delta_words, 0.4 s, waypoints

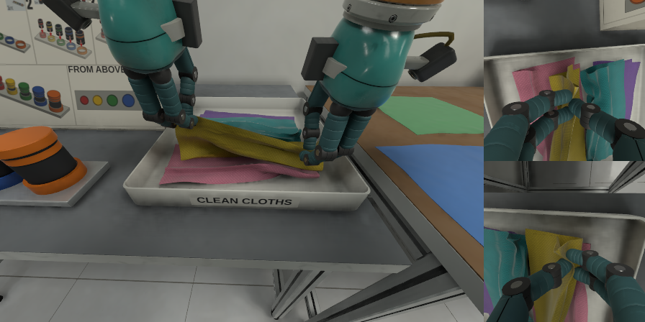R 102 139 203, -2 97 25, 5 25 -97, 0, tips 0 0 144, 12 10 147, -12 16 144. L -85 106 223, -6 94 33, 18 -32 93, 0, tips 0 14 143, 12 1 143, -12 4 144. Base. Head 0 40. Camera 196, 0 64 77, 100 0 0

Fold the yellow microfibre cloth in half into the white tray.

R up 1 tipaway 0t500512494i500487494m500496499 L right 1 up 3 away 6 cw 2t500494497i500503499m500507496 B500500500
